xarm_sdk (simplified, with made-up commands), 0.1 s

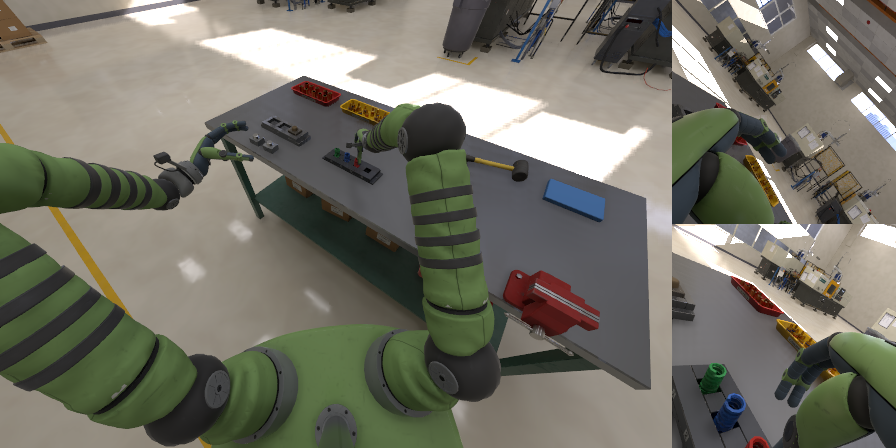R 858 -199 93, 33 2 -94, 94 -6 33, 74, tips 15 -6 144, 23 82 144, 6 83 144. L 626 182 331, 22 -97 2, -97 -22 -10, 118, tips 15 27 141, 23 -110 144, 6 -110 144. Camera 47 -7 702, 59 -7 -81, -11 -99 0
right.set_servo_cartesian([858.0, -199.1, 93.2, 160.6, -2.1, 87.1])
right.set_gripper_position(529)
right.move_thumb(14.9, -6.0, 143.7)
right.move_index(23.4, 82.4, 143.9)
right.move_middle(5.8, 82.8, 144.1)
left.set_servo_cartesian([626.5, 181.6, 331.3, -78.2, -83.9, -178.8])
left.set_gripper_position(850)
left.move_thumb(15.1, 27.5, 140.9)
left.move_index(23.2, -110.2, 143.8)
left.move_middle(6.1, -110.3, 143.7)

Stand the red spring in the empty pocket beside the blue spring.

right.set_servo_cartesian([843.9, -227.7, 145.2, 160.7, -2.1, 87.1])
right.set_gripper_position(500)
right.move_thumb(14.8, -1.4, 144.7)
right.move_index(23.4, 82.7, 143.9)
right.move_middle(5.8, 83.0, 144.1)
left.set_servo_cartesian([626.5, 181.9, 331.1, -78.8, -83.8, -178.2])
